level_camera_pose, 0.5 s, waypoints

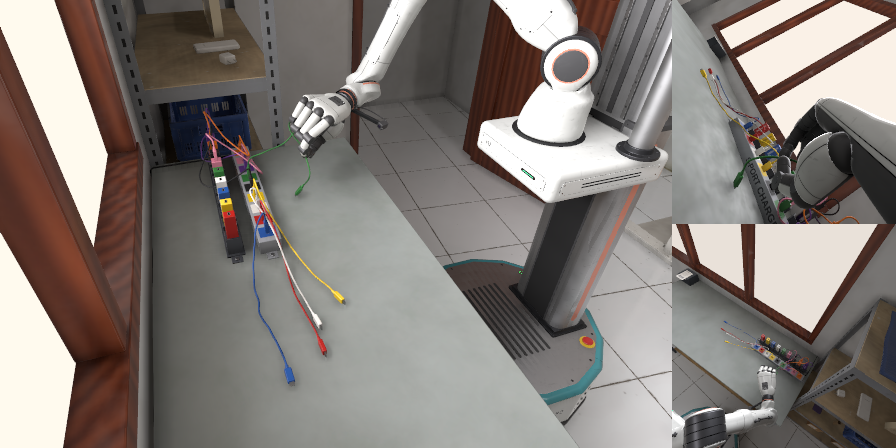R -88 547 996, -62 66 -42, -16 -63 -76, 0, tips 25 56 154, 27 72 156, 9 62 95, -14 58 85, -30 58 77. Base. Camera 651, 0 61 80, 100 0 0
R478637499438566458484437424000t500500500i500500500m500500500r500500500l500500500 B500500500

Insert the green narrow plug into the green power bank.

R478635498439566457484436425000t501510495i502490494m500502494r499503494l500501496
